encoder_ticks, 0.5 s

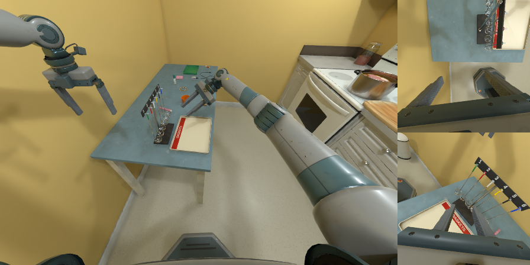R joints 74 9 -61 43 -70 82 -103, 754 54 232, -18 76 -62, 81 48 34, 53. L joints -39 132 34 99 120 -74 31, 582 403 360, 0 0 -100, 0 -100 0, 128. Torso joints 767. Camera 137 0 692, 69 -2 -73, -3 -100 0
2893,2150,1356,2534,1248,2981,881,53,1607,3551,2437,3179,3415,1208,2400,128,767

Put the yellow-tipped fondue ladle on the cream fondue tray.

2810,2120,1426,2532,1304,2820,996,25,1607,3551,2437,3179,3415,1208,2400,128,767
